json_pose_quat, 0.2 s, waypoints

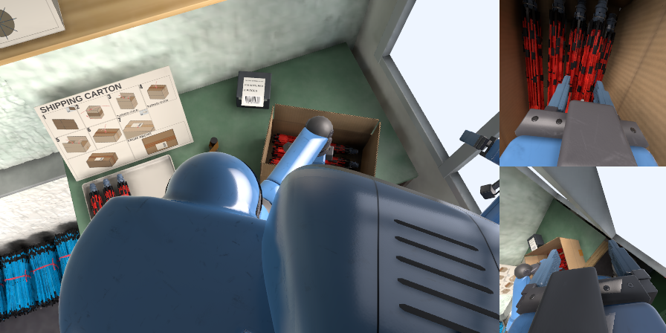R 595 -209 446, 53 34 -78, 12 -94 -33, 94. L 500 139 107, -4 -14 -99, -95 -31 8, 47. Base. Camera -58 82 1416, 32 17 -93, 47 -88 0
{"right": {"position": [0.595, -0.209, 0.446], "rotation": [0.177, -0.942, -0.011, -0.284], "gripper": 0.094}, "left": {"position": [0.500, 0.139, 0.107], "rotation": [0.068, 0.809, -0.583, 0.025], "gripper": 0.047}, "base": [0.000, 0.000, 0.000]}

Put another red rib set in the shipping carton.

{"right": {"position": [0.594, -0.209, 0.447], "rotation": [0.180, -0.943, -0.009, -0.281]}, "left": {"position": [0.516, 0.148, 0.206], "rotation": [0.001, 0.806, -0.587, 0.076]}}
